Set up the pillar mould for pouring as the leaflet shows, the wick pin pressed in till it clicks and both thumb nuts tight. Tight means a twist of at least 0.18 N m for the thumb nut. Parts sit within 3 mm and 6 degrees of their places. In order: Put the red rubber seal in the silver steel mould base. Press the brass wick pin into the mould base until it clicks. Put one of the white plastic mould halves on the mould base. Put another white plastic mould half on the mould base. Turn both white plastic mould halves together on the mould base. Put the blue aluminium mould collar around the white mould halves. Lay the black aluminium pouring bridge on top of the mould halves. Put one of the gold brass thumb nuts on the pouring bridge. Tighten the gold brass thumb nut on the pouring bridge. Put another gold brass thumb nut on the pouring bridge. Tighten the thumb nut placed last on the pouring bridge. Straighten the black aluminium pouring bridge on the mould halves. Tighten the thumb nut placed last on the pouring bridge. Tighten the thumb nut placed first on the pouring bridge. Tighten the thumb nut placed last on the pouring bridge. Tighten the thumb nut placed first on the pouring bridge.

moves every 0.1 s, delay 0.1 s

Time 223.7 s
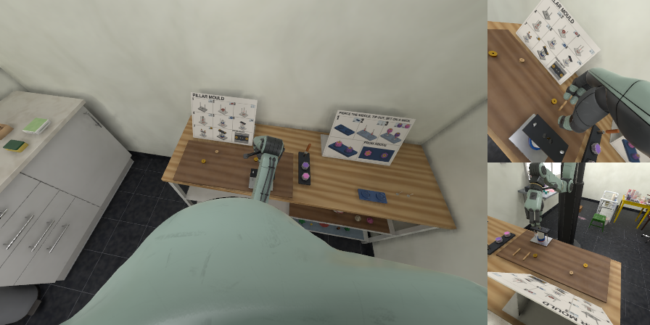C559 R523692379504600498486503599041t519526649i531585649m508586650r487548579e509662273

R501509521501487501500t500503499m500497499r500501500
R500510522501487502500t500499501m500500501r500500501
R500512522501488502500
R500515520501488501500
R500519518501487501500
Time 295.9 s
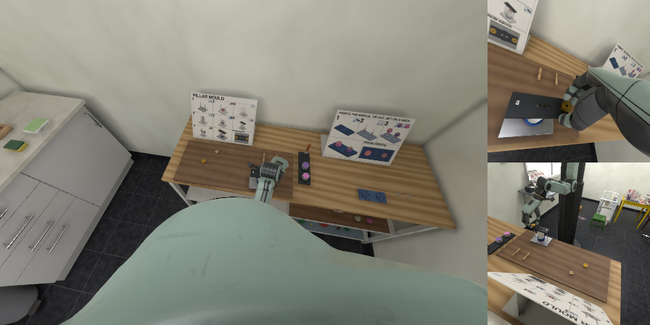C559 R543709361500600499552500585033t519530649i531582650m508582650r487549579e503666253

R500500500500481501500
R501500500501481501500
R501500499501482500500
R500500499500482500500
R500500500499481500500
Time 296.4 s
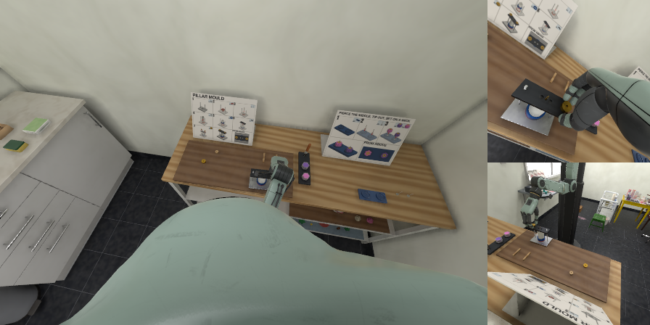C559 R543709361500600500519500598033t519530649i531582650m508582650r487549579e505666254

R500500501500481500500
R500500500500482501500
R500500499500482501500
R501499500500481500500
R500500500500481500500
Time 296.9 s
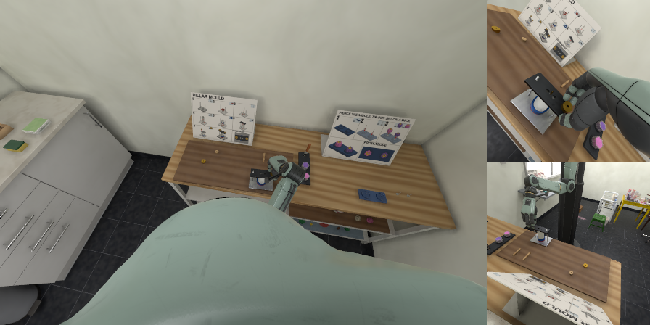C559 R543709361500600500483500599033t519530649i531582650m508582650r487549579e509665259

R501500501500482500500
R500500501499482500500
R500500500499482500500
R501500500500481501500
R500500500500481501500
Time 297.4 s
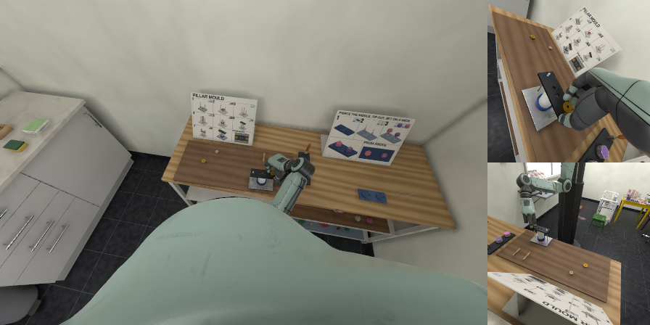C559 R543709362501600500449500586033t519530649i531582650m508582650r487549579e515663267

R500500501500482500500
R500500501499482500500
R500499500499481500500
R500499500500481500500
R500500500500482500500
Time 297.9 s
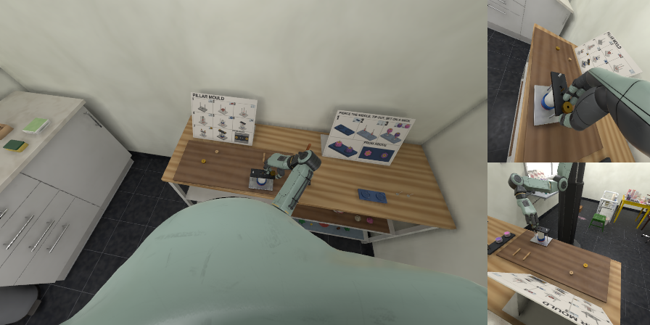C559 R543709362500600500422500562033t519530649i531582650m508582650r487549579e521660276

R500500500500482500500
R500500501499481500500
R500499501499481500500
R500499501500482500500
R500500500500482500500
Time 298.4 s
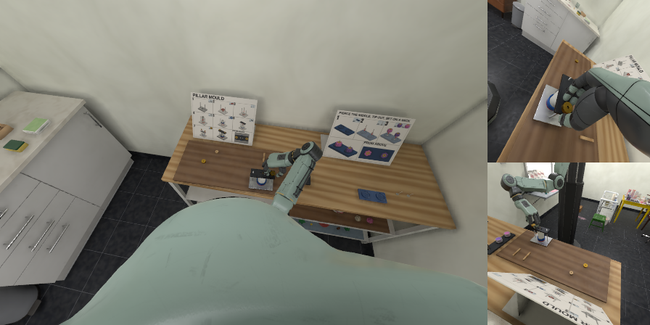C559 R542709362500600500405500530033t519530649i531582650m508582650r487549579e526655285

R500500500499483500500
R500499500499485500500
R500500500500489500500
R500500500500493500500
hold
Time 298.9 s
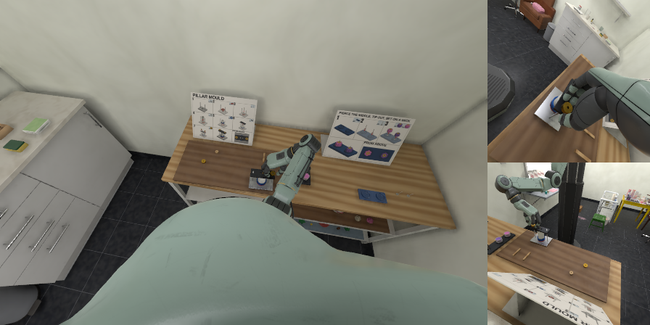C559 R542709362500600501400500501033t519530649i531582650m508582650r487549579e529651293

R500499500500499500500
R499500500
hold
hold
hold
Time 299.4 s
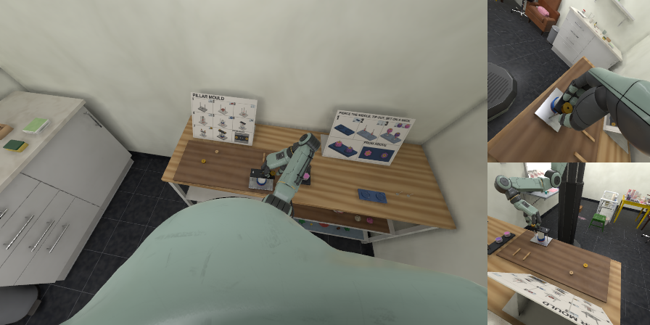C559 R542709362500600500400500498033t519530649i531582650m508582650r487549579e529651294

Rt500505500i500496500m500496500
Rt500507500i500493500m500493500
Ri500490500m500490500
Rt500506500i500494500m500495500
Rt500503499i500499499m500499499
Rt501508498i499498499m500497498r500500499
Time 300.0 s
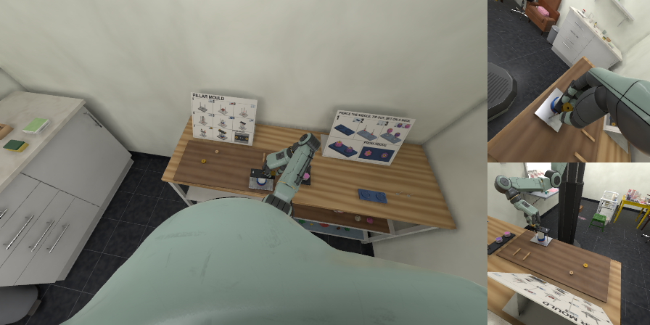C559 R542709362500600500400500498021t519535650i531574650m508576651r487549579e529651294

Rt501514496i499495498m499494497r500500496
Rt501512497i499496499
R500500500500501500500r500500496
R500500500500504500500t501511497m500494498r500500497
R500500500500508500500i500496499r500500497
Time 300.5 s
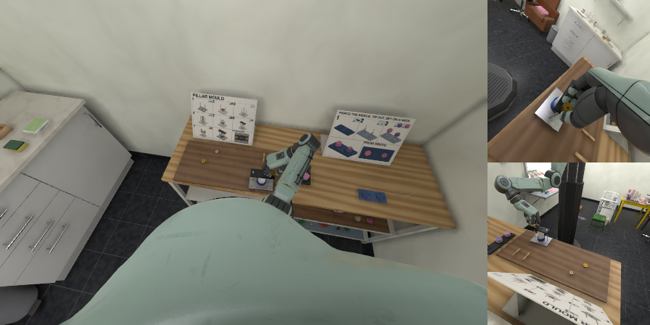C559 R542709362500600500400500499019t519537649i530574650m508576650r487549575e529651294

R500500500500512500500r500501497
R500500500500516500500
R500500500500518500500r500501497
R500500500500518500500
R500500500500519500500r500501497
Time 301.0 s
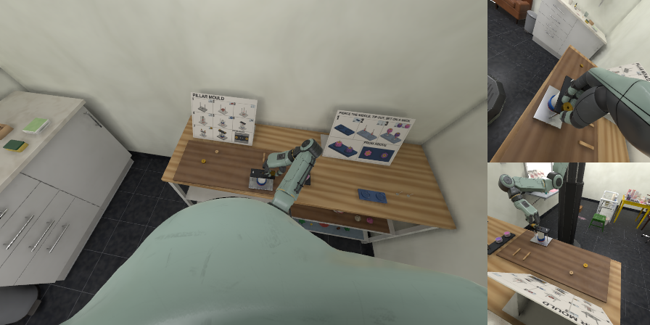C559 R542709362500600500404500526019t520537649i531574650m508576650r487550570e528654288

R500500499500519500500
R500500499501518500500
R500500500501518500500
R501500499500519500500r500501499
R501500499500519500500
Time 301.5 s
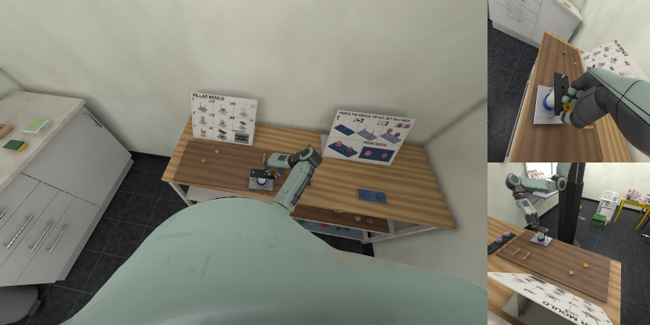C559 R543709362500600500419500559019t520537649i531574650m508576650r487551568e523659278

R500500500500519499500i499495498m500492497
R500500500500519499500t501512497i498494498
R500500499500518500500t500511497
R500500499500518500500
R501500499500519499500t501512497
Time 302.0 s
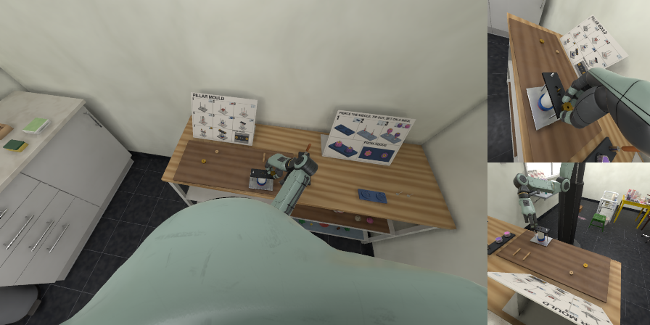C559 R543709362500600500445500584019t519537649i530575650m508576650r487552567e517662269

R501500499500519499500t501514496i499493498m499491497
R501501499501518500500i499492498
R501501499501518500500
R500500499500519499500
R500501499499519499500
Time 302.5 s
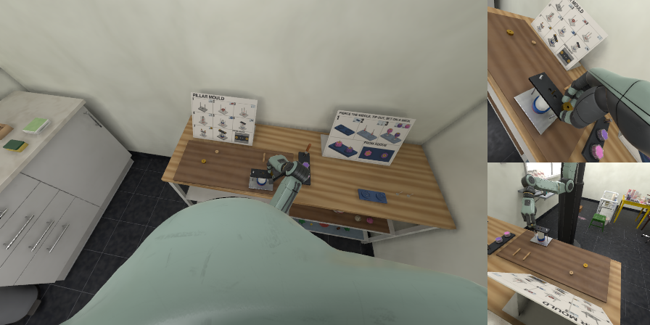C559 R543709362500600500478500598019t520538649i531575650m508576650r487552567e510665261

R501501499500519500500
R501500498500519500500
R501500498500518499500
R501501499499518499500
R501501499499519500500
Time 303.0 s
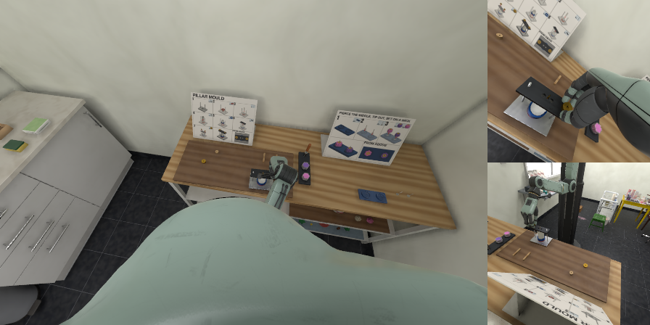C559 R543709362500600500514500599018t520538648i531575650m508576650r487552567e506666255

R501501498500519500500
R501501498500519499500
R501501498499519499500
R501500498499518500500
R501500498499519500500
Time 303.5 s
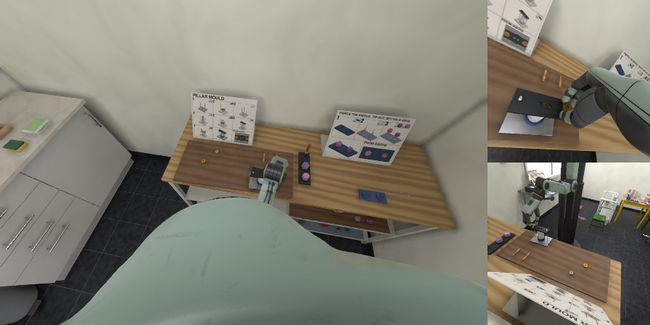C559 R543709362500600501549500587018t520538649i531575650m508576650r487552567e504666252

R501500498499519500500
R500500498499519500500
R501500498499519500500
R501501498499519500500
R501501498499519499500t498513496m500492496
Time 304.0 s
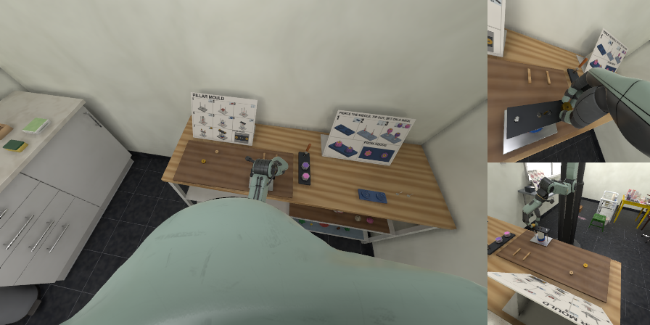C559 R543709362499600501576500565018t521538649i531575650m508575650r487552567e503666254

R501501498498519499500
R501501498498519500500
R501501498499519500500
R500501497499519500500
R500500497499519500500
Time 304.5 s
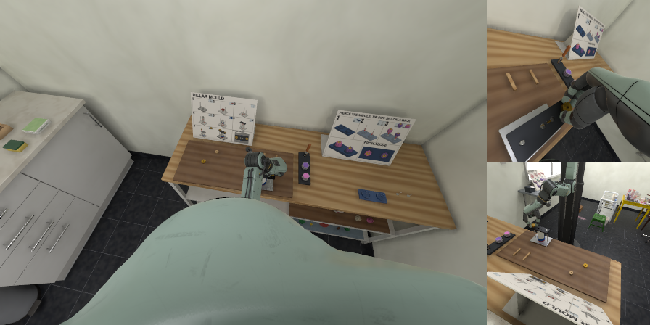C559 R543709362500600501594500533019t520537649i531574650m508575649r487552567e504665261

R500501497498519500500
R500501498498519501500
R499500498498519501500
R499500498498519500500
R499501498499519500500
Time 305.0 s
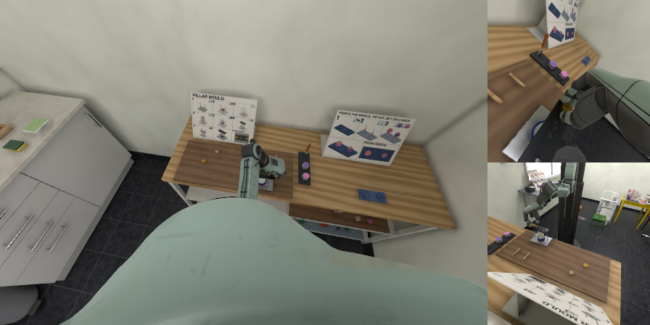C559 R542709362500600501600500498019t519537649i531574650m508575649r487552567e504663271

R499500498499518500500
R499500497499518501500
R499501498499518501500
R499500498498517500500
R499500497498514500500
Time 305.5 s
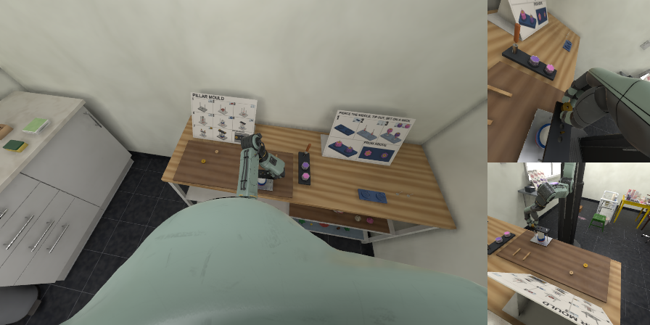C559 R542709362500600501593500464019t519537649i531574650m508575649r487552567e504660282

R499500497499510501500
R499500497499506501500
hold
hold
Rt500511497i499494498m500495498
Rt500504499i500498499m500498499
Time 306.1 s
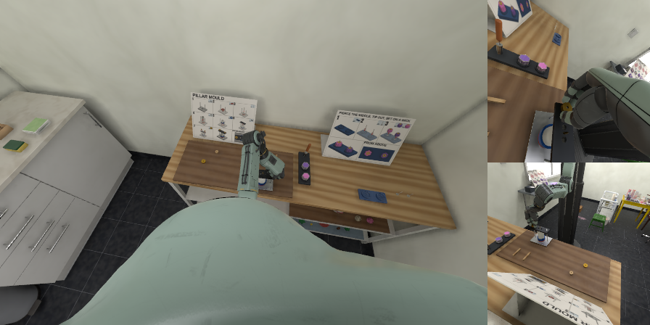C559 R542709361500600500588500452019t519537649i531574650m508575649r487552567e505658287

Rt500499500i500501500m500501500
hold
Rt499499500i499501500m500501500
Rm500501500
Rt499497500i500502500m500503500
Rt500494500i500506500m500505500r500498504
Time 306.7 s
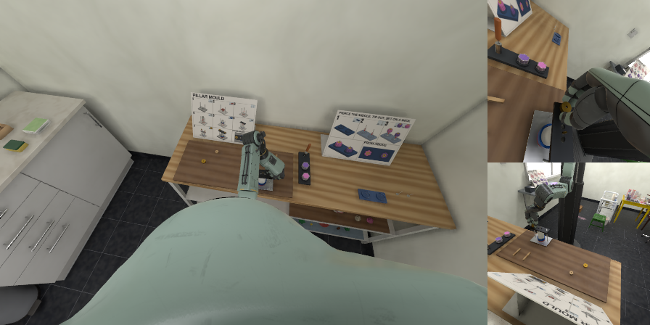C559 R542709361500600500588500452024t519534649i531577650m508577649r487552567e505658287

Rt500495500i500507500r500497507
Rt501498500i500504500r500497508
Rr500499507
R500500501500497500500i500499500m500501500r500500505
R500500501500494500500
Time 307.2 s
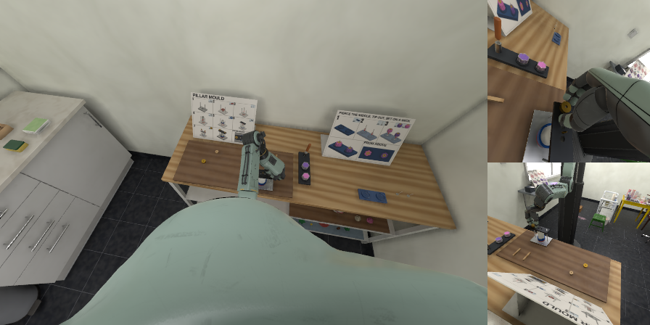C559 R542709361500600500588500453034t519530649i531583650m508582649r487548577e505658287

R500500500500490500500r500500502
R500500499500486500500
R500500499501484500500
R500500499501482500500
R500500499500481500500
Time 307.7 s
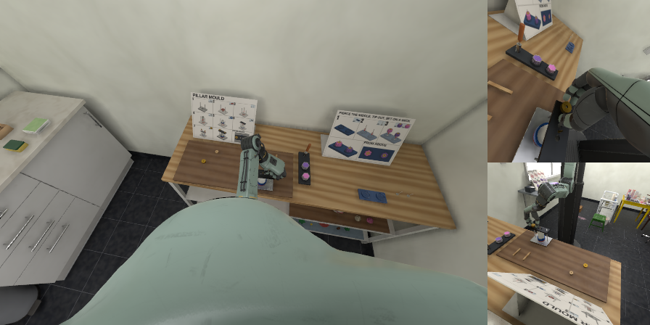C559 R542709361499600500597500475034t519530649i531582650m508582650r487548579e504660281

R500500499500481500500
R500500500501482500500
R500500500501482500500
R500500499500481500500
R500500499500481500500
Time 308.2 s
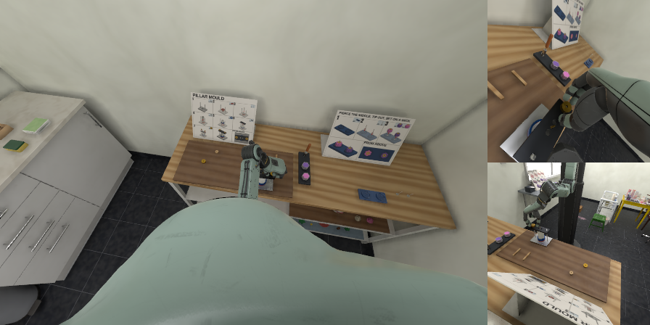C559 R542709361499600499599501511034t519530649i531582650m508582650r487548579e504663270

R501500499501482500500
R501501499501482500500
R500500500501482500500
R500500500501481500500
R500500499500481500500
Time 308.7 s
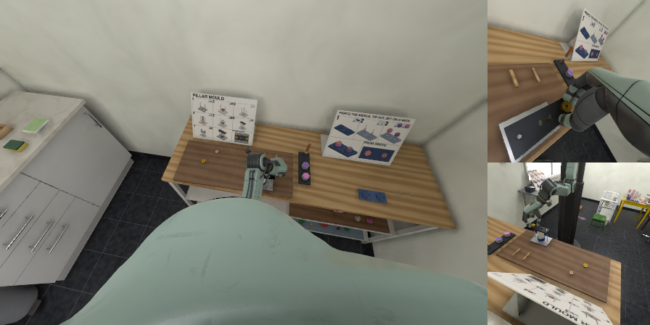C559 R543709361499600500589501546034t519530649i531582650m508582650r487548579e504665260

R500500499500482500500
R500500500501482500500
R501500500501482500500
R501499500501482500500
R500500500500481500500
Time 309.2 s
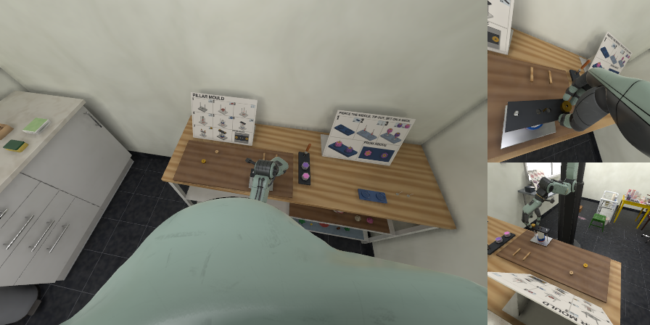C559 R543709361500600500567500574034t519530649i531582650m508582650r487548579e503666254

R500500500500481500500
R500500500500482500500
R500500500501482500500
R501500500501481500500
R501500500500481500500
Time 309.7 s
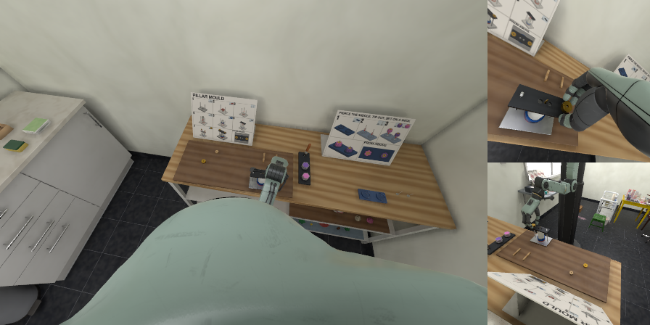C559 R543709361500600500536500593034t519530649i531582650m508582650r487548579e504666252

R501499500500482501500
R500500500500482501500
R500500500500481500500
R500500500500481500500
R500500500500482500500
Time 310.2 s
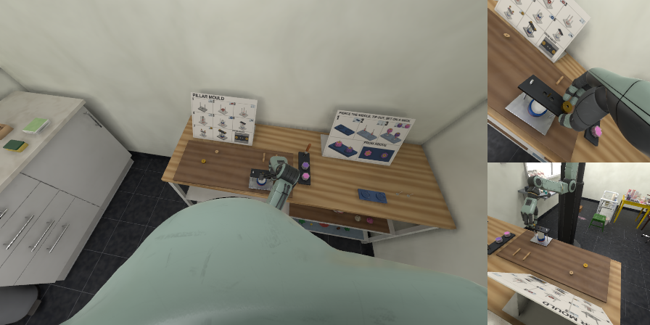C559 R543709361500600500501500600034t519530649i531582650m508582650r487548579e506666256

R500501500500482500500
R501500500500481500500
R501500500499481501500
R501499500499482501500
R500500500500482500500
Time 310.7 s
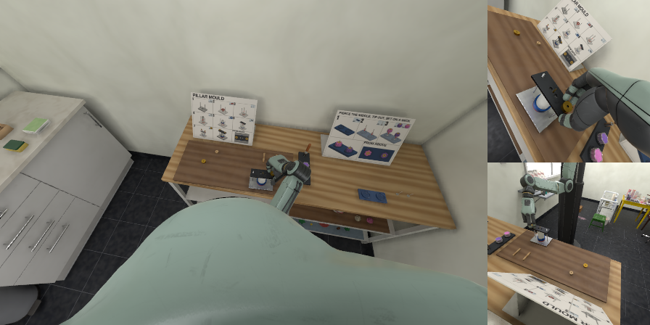C559 R543709361500600500465500594034t519530649i531582650m508582650r487548579e511664262

R501500500500481500500
R501500500500481500500
R500500501499482500500
R500500501499482500500
R500499501500482501500
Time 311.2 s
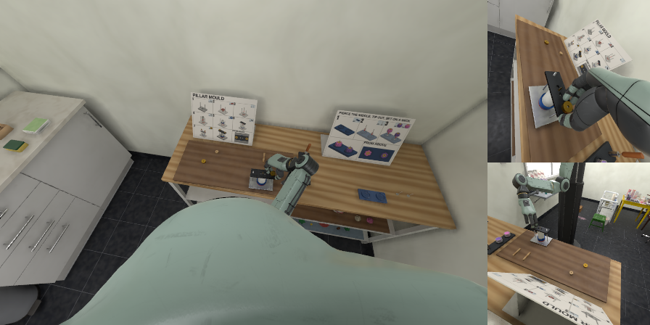C559 R543709362501600500434500575034t519530649i531582650m508582650r487548579e517662270

R500500500500482501500
R500500500500481500500
R500499500500481500500
R500499500499482500500
R500500501499482500500
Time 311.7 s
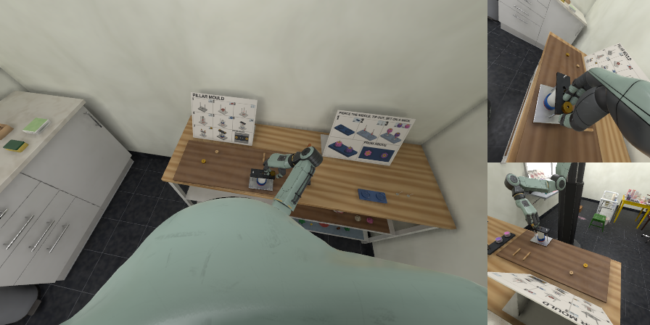C559 R543709362500600501412500547034t519530649i531582650m508582650r487548579e524658279

R500500501500481500500
R500500501500481500500
R499500500499482500500
R499499500499483500500
R500499501500485500500
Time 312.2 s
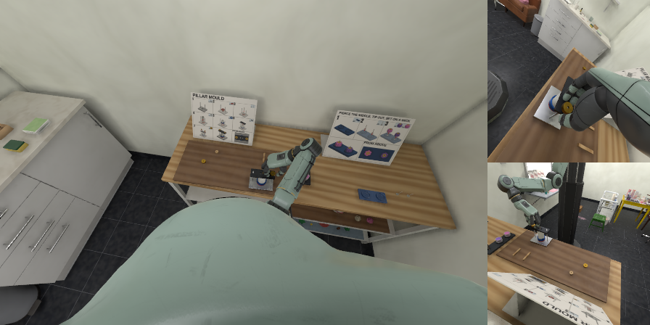C559 R542709362500600500401500513034t519530649i531582650m508582650r487548579e528653289

R500500501500489500500
R500500500500493500500
hold
R500500500500499500500
hold
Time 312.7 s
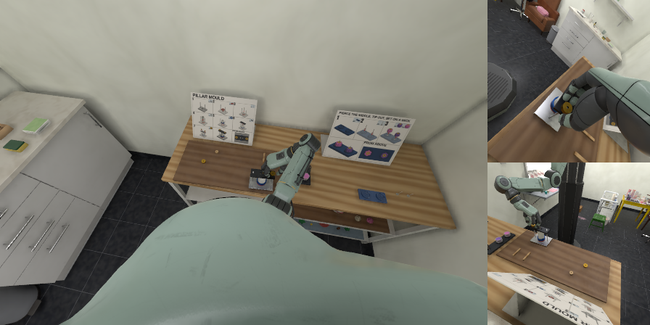C559 R542709362500600501400500498034t519530649i531582650m508582650r487548579e529651294

R500500500
Rt500502500i500498500m500499500
Rt500506500i500494500m500495500
Rt500509500i500491500m500492500
Rt500505500i500494500m500490500
Rt500501500i500494500m500495500
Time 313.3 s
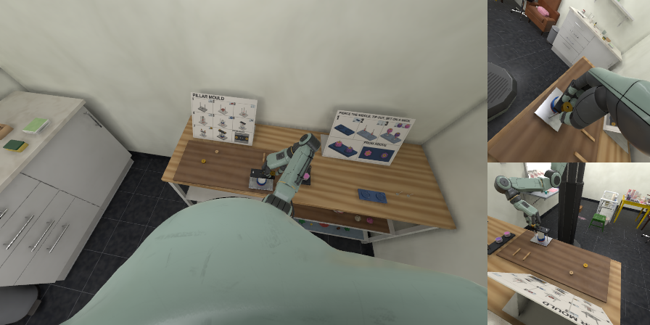C559 R542709362500600501400500498022t519536649i531576650m508577650r487548579e529651294

Rt500505498i499497499m500499499
Rt501512497i499495498m500497498r500500497
Rt502517495i499494497m500495497r500500496
hold
R500500500500503500500i499492498m499493497r500500497
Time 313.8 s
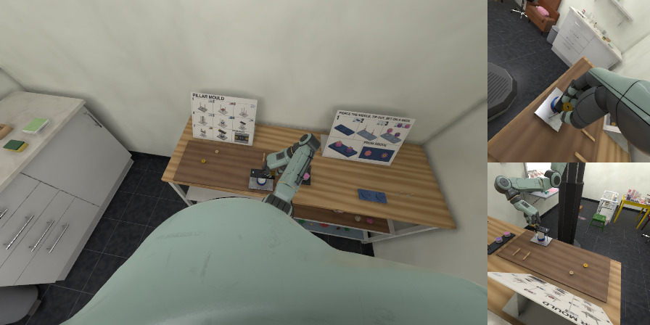C559 R542709362500600501400500498019t520537648i531574650m508576650r487549576e529651294

R500500499500506500500r500500497
R500499499500510500500r500500497
R500499500500514500500r500501497
R500500500500517500500r500501497
R500499499500518500500
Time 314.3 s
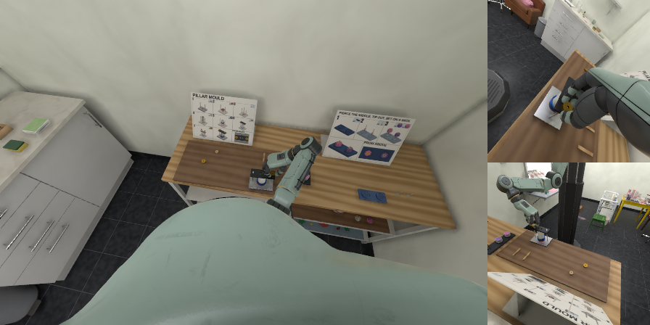C559 R543709362500600500401500516018t519538648i531574650m508576649r487549572e529653290

R500499499500518500500r500501497
R500500499500519500500
R500500499500519500500
R500500499500519500500r500501499
R500500499500519499500
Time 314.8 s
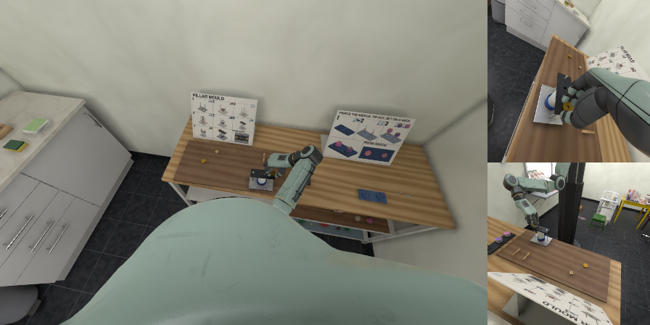C559 R543709362499600500413500550018t519538648i532574650m507576649r487550568e525658281

R500500499501518499500
R500500499501518500500
R501500499500519500500
R501500499500519500500
R500500499500518499500
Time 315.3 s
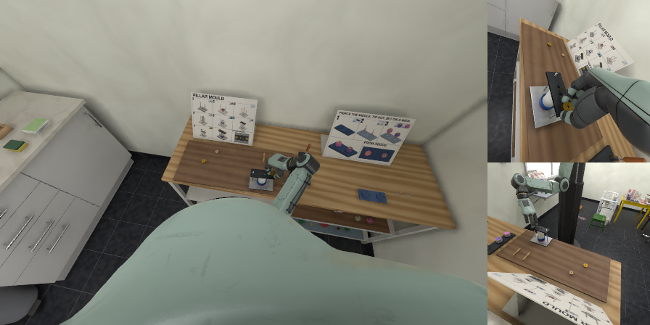C559 R543709362499600500437500577018t519538648i532575650m507576649r487551568e519662272

R500500499500518499500
R500500499500519500500
R500500499500519500500i498491497m500492497
R501500499500519499500
R500500499500519499500
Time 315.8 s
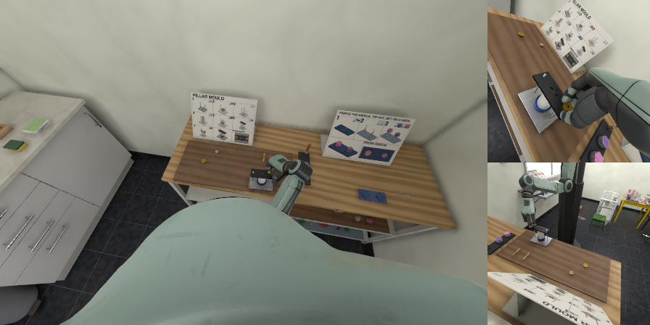C559 R543709362499600500468500595018t520538648i532575650m508576649r487551568e512664263

R500500499500518499500
R501500499500518499500
R501500499500519500500
R500500499500519500500
R500500499500518499500
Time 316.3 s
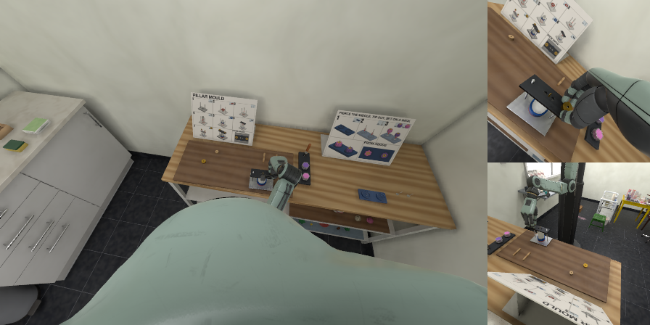C559 R543709362499600500504500600018t520538648i531575650m508576649r487551568e507665256

R501500499499519499500
R501500499499519499500
R501500499500518499500
R501500499500518500500
R501500498500519500500
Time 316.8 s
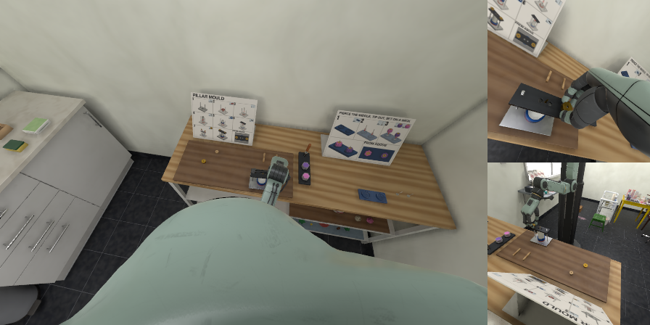C559 R543709361500600500538500592018t520538648i532575650m508576649r487551568e504666252

R501500498499519499500t500513496i498490497
R501500499499519499500
R501500499499519500500
R501500498499519500500
R500500498499519500500
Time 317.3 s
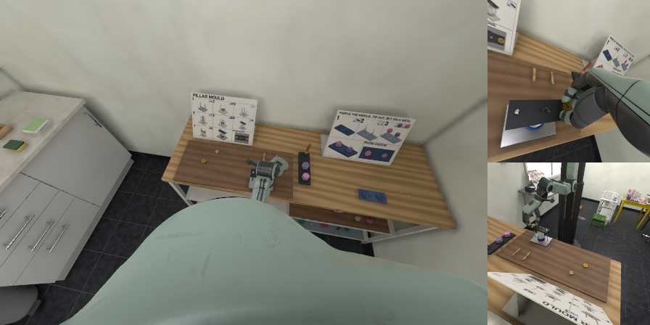C559 R543709361499600500569500573018t520538648i532575650m508575649r487551568e503666253

R500500498499519500500
R500500498499519499500
R500500498499519499500
R500500498499519500500
R500500498499518500500
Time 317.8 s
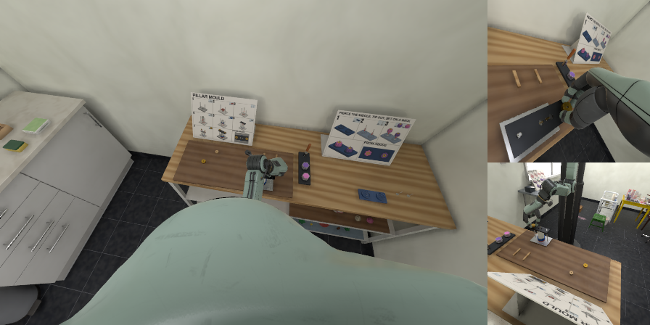C559 R543709361500600501590500543018t520537648i532575650m508575649r487551568e504665258

R500500498498518500500
R500500498498519500500
R500500498499519500500
R500500498499519500500
R500500498499519501500
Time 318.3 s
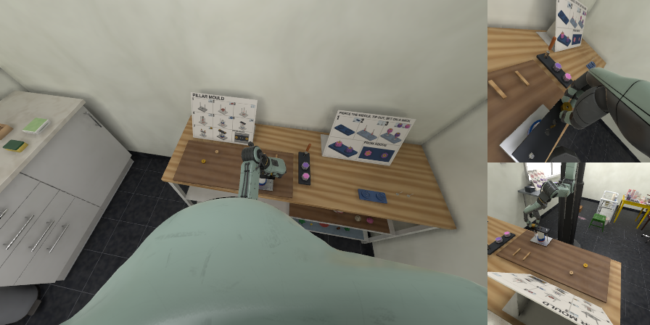C559 R543709361500600501600500509018t520537648i531574650m508575649r487551568e504664268

R500500498499519501500
R500500498498519500500t499514496m500494498
R499500498498519500500
R499500498499519500500
R500500498499517501500
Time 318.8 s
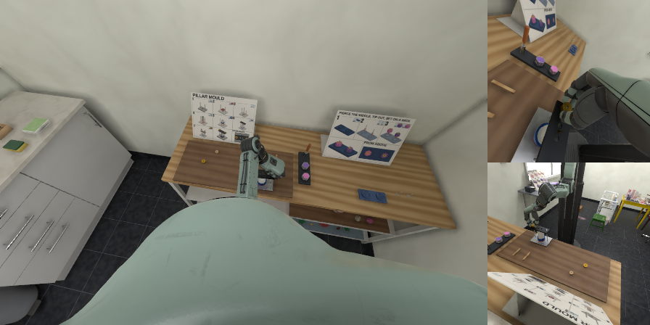C559 R542709361500600501596500473018t520537648i531574650m508575649r487551568e504661279

R500500498499515501500
R500500498499512500500
R499500498498508500500
R499500497498504501500
hold
